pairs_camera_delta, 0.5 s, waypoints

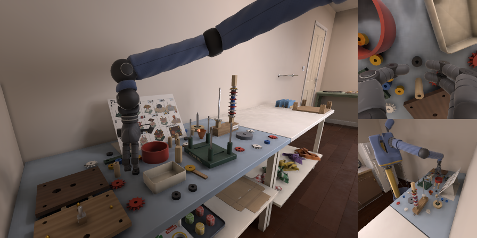R -178 183 645, 1 97 25, 15 24 -96, 34, tips 0 -29 159, 15 27 160, -15 27 160. Base. Camera 376, -1 -97 -25

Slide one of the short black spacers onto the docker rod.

position x=+1 y=+0 z=+1 grip=-1 thumb thumb_x=+0 thumb_y=+0 thumb_z=+0 index index_x=+0 index_y=+0 index_z=+0 middle middle_x=+0 middle_y=+0 middle_z=+0 | base forward=+0 left=+0 turn_left=+0.0
